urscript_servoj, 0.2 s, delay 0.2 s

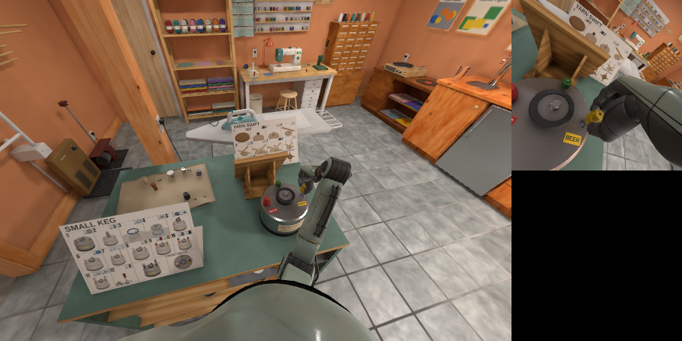R joints 8 27 111 19 -105 -21, 655 4 204, 0 0 -100, 91 41 0, 22, tips 19 35 149, 30 77 150, 8 75 150, -13 52 68. Torso joints 634. Base. Head 21 45. Camera 106 29 817, 66 25 -71, 36 -93 0
servoj([0.1339, 0.4763, 1.9381, 0.3327, -1.8350, -0.3700])
rq_move(206)
set_thumb([0.019, 0.035, 0.149])
set_index([0.030, 0.077, 0.150])
set_middle([0.008, 0.075, 0.150])
set_ring([-0.013, 0.052, 0.068])
set_torso([0.634])
set_base([0.000, 0.000, 0.0000])
set_head([0.3683, 0.7866])

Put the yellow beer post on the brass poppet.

servoj([0.1318, 0.4525, 1.9261, 0.3283, -1.8009, -0.3808])
rq_move(239)
set_thumb([0.020, 0.047, 0.146])
set_index([0.030, 0.071, 0.149])
set_middle([0.008, 0.069, 0.148])
set_base([0.000, 0.000, 0.0002])
